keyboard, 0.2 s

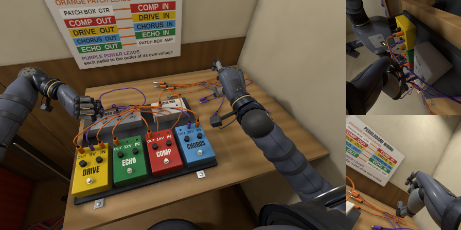R 141 315 454, -24 50 83, -13 -86 49, 34, tips 15 13 110, 15 81 111, 7 43 74, -10 40 66, -22 39 60. L -231 372 358, 85 43 32, -35 1 94, 0, tips 17 -36 106, 19 -55 109, 7 -45 63, -10 -43 56, -22 -42 50. Base. Head -16 48. Camera 476, 0 74 67, 100 0 0

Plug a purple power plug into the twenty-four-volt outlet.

R> x1
